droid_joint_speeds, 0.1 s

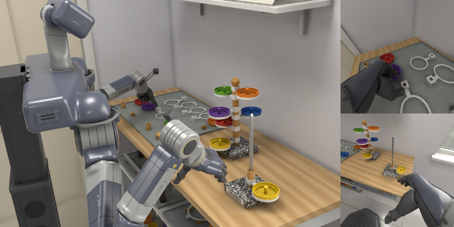R joints 94 54 -48 121 96 -104 22, 321 -290 1072, -13 47 -87, 99 12 -8, 96, tips 15 -12 123, 21 106 124, 4 106 125, -13 107 122, -28 104 102. L joints 79 62 -63 59 26 -59 80, 486 715 922, 47 2 -88, 5 -100 1, 19, tips 15 -23 125, 15 -71 126, 7 -43 74, -10 -40 66, -22 -39 59. Torso joints 586. Base. Camera -9 -1158 1631, 27 89 -37, 94 -32 -7

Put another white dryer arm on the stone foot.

[0.01, 0.00, 0.00, 0.00, 0.01, 0.00, 0.00, 0.00, 0.000, 0.000, 0.000, 0.000, 0.000, 0.000, 0.000, 0.000, 0.000, 0.000, 0.000, 0.000, 0.000, 0.000, 0.000, -0.19, -0.05, 0.01, -0.31, -0.09, 0.23, 0.06, 0.83, 0.004, -0.028, -0.002, 0.001, 0.024, 0.000, 0.000, 0.000, 0.000, 0.000, 0.000, 0.000, 0.000, 0.000, 0.000, 0.000, 0.000, 0.000, 0.00]
